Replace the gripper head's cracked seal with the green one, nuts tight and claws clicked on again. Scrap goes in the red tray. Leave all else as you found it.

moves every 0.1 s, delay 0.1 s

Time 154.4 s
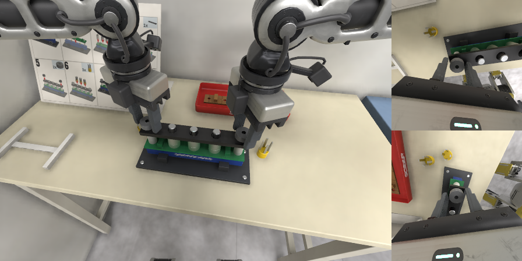C549 R525572308500600500548500412042e595507292 L475572316500600500595500468041e406512294 E501549

R500500499500439500500 L501499500500440500500
R500500500500439500500 L500500499500439500500
R500500500500439500500e501505501 L500500500500439500500e501491498
R500500500500439500500 L500500500500439500500
R500500500500439500500 L500499500500439500500
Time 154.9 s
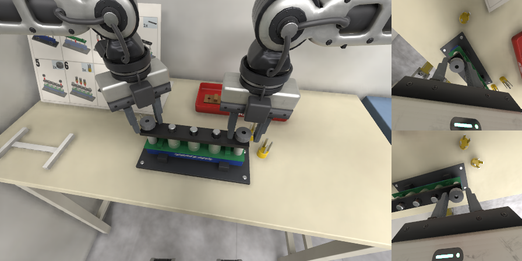C549 R525572307500600500600500505042e596511293 L475572316500600500571500571041e407508293 E501549

R500500500500439500500 L500500500500439500500e502491498
R500500500500439500500 L500500500500439500500
R500500500500439500500 L500500500500439500500
R500500500500439500500e500504501 L500500500500439500500e502491497
R500500500500439500500 L500500500500439500500
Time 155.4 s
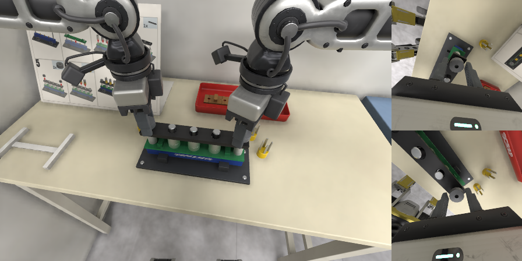C549 R525572307500600500529500596042e596515294 L475572315500600500457500590041e408504292 E501549

R500500500500439500500 L500499500500439500500
R500500500500439500500 L500500500500439500500e504489497
R500500500500440500500 L500500500500439500500
R500500500500439500500e499503501 L500500500500440500500
R500500500500439500500 L500500500500440500500
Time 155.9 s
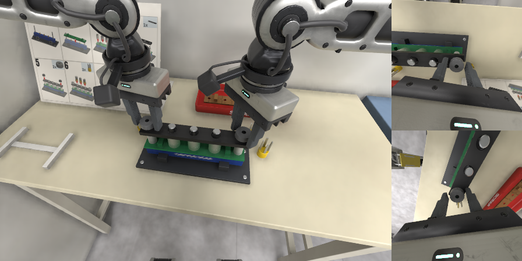C549 R525572308500600500426500568042e596518294 L475572315500600500400500501041e410498291 E501549

R500500500500439500500 L500500500500439500500
R500500500500439500500 L501500500500439500500e506487496
R500500500500439500500 L500500500500439500500
R500500500500439500500e499504501 L500499500500439500500
R500500500500439500500 L500500499499439500500
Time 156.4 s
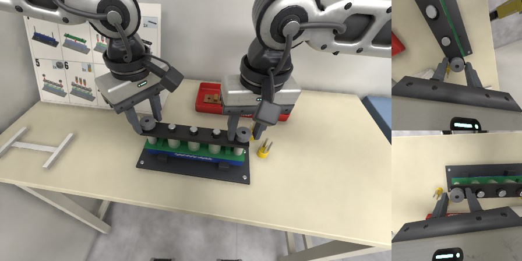C549 R525572307500600500404500474042e596521295 L475572315500600500446500416041e413492289 E501549

R500500500500443500500 L500500500500443500500
R500500500500464500500 L500500501500464500500
L500500500500487500500
L499500500500498500500
R500500500500500500500
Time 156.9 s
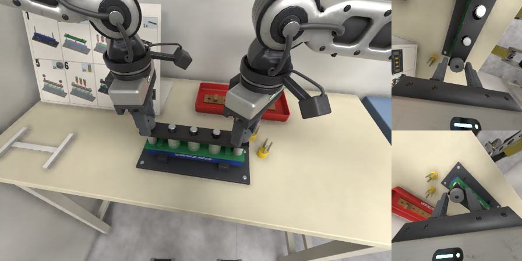C549 R525572307500600500431500428042e596523295 L475572315500600500498500400041e415489288 E501549

hold
hold
R500500500500500500460 L500500500500500500460
hold
hold
hold
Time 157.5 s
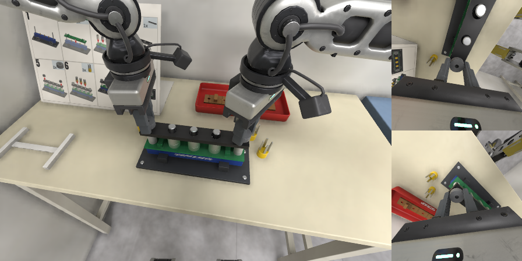C549 R525572307500600500431500427030e596523295 L475572315500600500498500400030e414489288 E501549

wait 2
R500500500500525500500e500495499 L500500500500525500500e498503501
R500500500500550500500 L500500500500550500500
R500500500500560500500 L500500500500560500500
R500500500500561500500 L500500500500561500500
R501500500500561500500e499493499 L500500500500561500500
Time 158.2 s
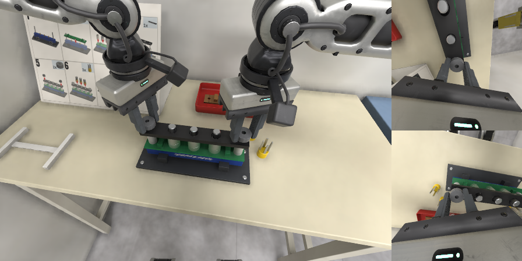C549 R525572307500600500400500499030e596521295 L475572315500600500427500432030e412494289 E501549

R501500500500561500500 L500500500500561500500
R501500500500561500500 L500500500500561500500e496510503
R501501500500561500500 L500500500500561500500
R501501500500561500500 L500500500500561500500
R501501500500561500500e500493498 L500500500500561500500e496510503
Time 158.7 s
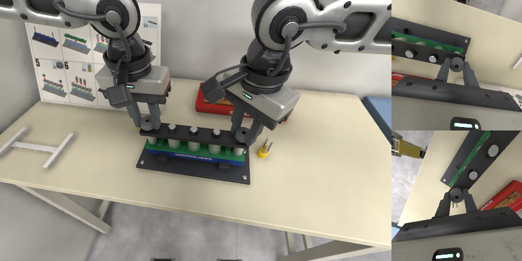C549 R525572307500600500455500589030e596518294 L475572315500600500407500536030e409500291 E501549

R501501500500561500500 L500500500500561500500
R502501500500561500500 L500500500500561500500
R502501500500561500500 L500501500500561500500e496507501
R502501499500561500500 L500501500500561500500
R501501499500562500500e500491498 L500501500500561500500
